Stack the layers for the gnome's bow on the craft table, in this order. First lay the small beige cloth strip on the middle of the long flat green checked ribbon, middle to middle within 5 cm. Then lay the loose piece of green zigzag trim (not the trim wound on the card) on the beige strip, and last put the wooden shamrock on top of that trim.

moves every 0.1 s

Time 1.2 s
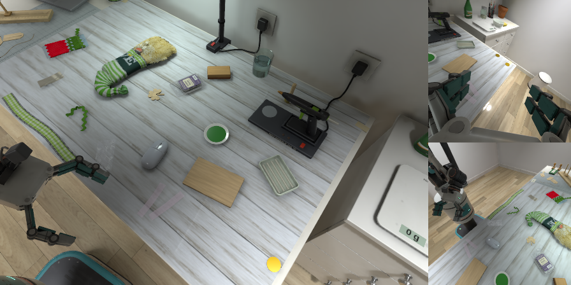C559 R443622285582553477479489403120e354505237

hold
hold
hold
hold
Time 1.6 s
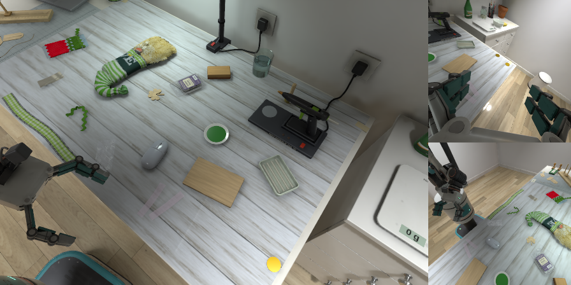C559 R443622285582553477479489403120e353505236

R490503513501497501500
R480507527501493501500
R473509537501490501500
R470510542501487502500
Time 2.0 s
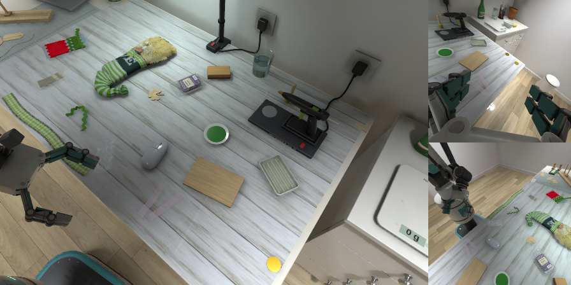C559 R434625298583554487491490401120e354506240

R468510543501486503500
R468510543501485503500
R468511544501484504500
R468511544501483504500
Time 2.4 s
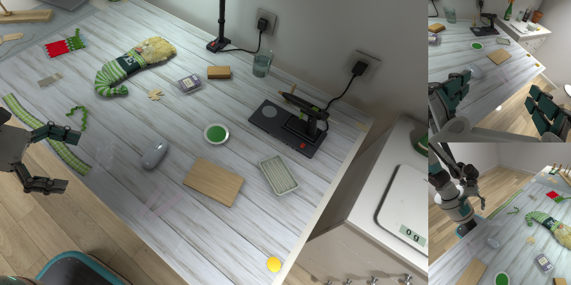C559 R420630317582557506513491401120e354507247

R468511544501483504500
R467511544501482504500
R467511544501482504500
R468510543501482504500
